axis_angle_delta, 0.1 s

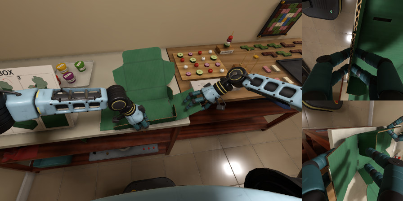R 440 -246 78, -2 66 -75, 0 75 66, 49, tips 18 -33 131, 19 32 131, -19 32 131, -19 -33 131. L 394 -11 49, -1 -36 -93, 99 12 -6, 0, tips 18 9 128, 19 -4 129, -19 -10 128, -19 3 129. Base. Head -7 55. Camera 125 -11 605, 57 -7 -82, -13 -99 0

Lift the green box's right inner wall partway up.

right position: -0.1 3.6 1.3; rotation: -1.00 0.00 0.00 11.5; gripper: 4.8; thumb: 0.0 0.1 0.0; index: 0.0 0.0 0.0; middle: 0.0 0.0 0.0; ring: 0.0 0.1 0.0
left position: 0.0 -0.3 -1.2; rotation: 1.00 -0.02 0.03 2.5; gripper: 0.0; thumb: 0.0 -1.8 -1.0; index: 0.0 3.0 -2.3; middle: 0.0 3.0 -1.9; ring: 0.0 -3.1 -2.4
base: 0.0 0.0 0.0
